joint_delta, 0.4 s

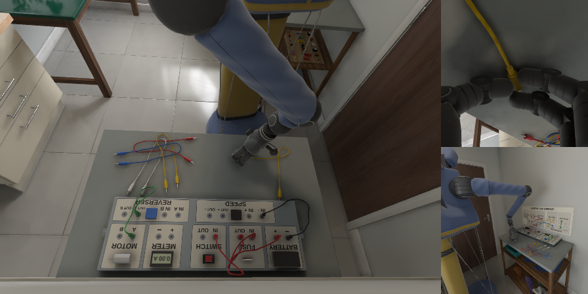R joints 89 24 -135 108 -68 -9 -141, 559 -257 7, -14 -35 -93, 72 -68 15, 0, tips 0 -13 158, 15 12 159, -15 5 157. Torso joints 870. Base. Camera 961 -482 793, -49 17 -86, 21 97 8

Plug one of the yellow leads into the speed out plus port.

R503500501502497503501500t500508496i500491496m500497499 B500500500
